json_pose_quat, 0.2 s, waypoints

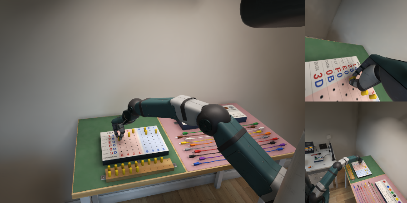R 586 526 59, 0 0 -100, 72 69 1, 0, tips 15 37 124, 16 59 125, 7 45 63. Camera -274 411 692, 89 -5 -45, -4 -100 3
{"arm": {"position": [0.586, 0.526, 0.059], "rotation": [0.001, 0.392, 0.920, 0.003], "gripper": 0.000, "thumb": [0.015, 0.037, 0.124], "index": [0.016, 0.059, 0.125], "middle": [0.007, 0.045, 0.063]}}

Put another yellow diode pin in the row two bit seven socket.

{"arm": {"position": [0.585, 0.525, 0.058], "rotation": [0.000, 0.392, 0.920, 0.000], "thumb": [0.014, 0.037, 0.124], "index": [0.016, 0.058, 0.125], "middle": [0.007, 0.044, 0.063]}}
